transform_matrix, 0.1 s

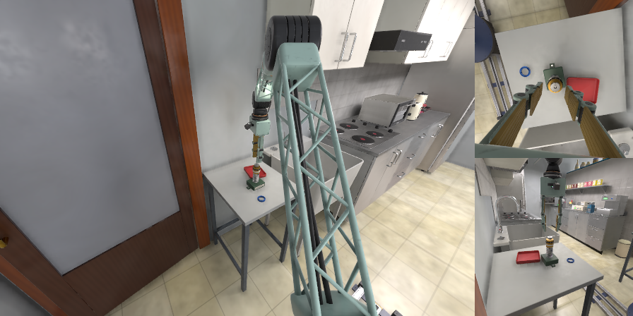R 800 -458 228, 0 0 -100, 95 -31 0, 56. Camera 56 161 780, 73 -47 -51, -54 -84 0
matrix: 0.313 0.950 0.004 0.800 0.950 -0.313 -0.001 -0.458 0.001 0.004 -1.000 0.228; gripper: 0.056

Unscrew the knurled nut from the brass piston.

matrix: 0.312 0.950 0.005 0.801 0.950 -0.312 0.000 -0.460 0.001 0.005 -1.000 0.219; gripper: 0.042
